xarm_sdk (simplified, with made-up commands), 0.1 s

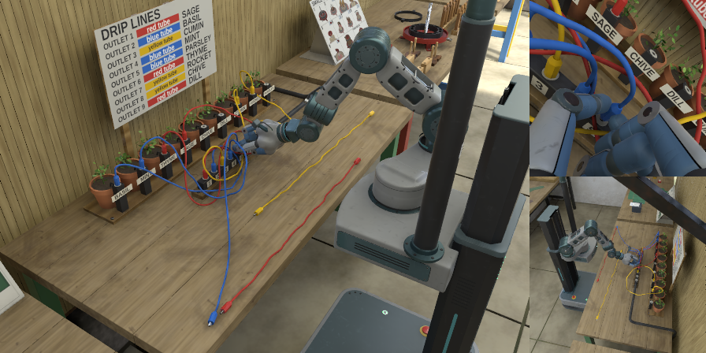R 595 -45 74, 88 11 -46, 9 -99 -7, 4, tips 0 -23 159, -17 0 123, 0 0 147, 23 0 94. Base. Camera -217 1057 916, 45 -68 -58, -84 -54 -1
arm.set_servo_cartesian([594.9, -44.7, 74.5, -171.0, -62.5, -2.8])
arm.set_gripper_position(20)
arm.move_thumb(0.0, -23.1, 159.2)
arm.move_index(-17.3, 0.0, 122.5)
arm.move_middle(0.0, -0.4, 147.4)
arm.move_ring(22.7, 0.0, 93.9)
base.move(0.0, 0.0, 0.0)

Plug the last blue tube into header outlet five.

arm.set_servo_cartesian([594.9, -44.7, 71.4, -170.9, -62.5, -2.9])
arm.set_gripper_position(0)
arm.move_thumb(0.0, -5.8, 151.1)
arm.move_index(-23.5, 0.0, 112.7)
arm.move_middle(0.0, -13.5, 137.3)
arm.move_ring(23.6, 0.0, 98.4)
base.move(0.1, 0.0, 0.0)
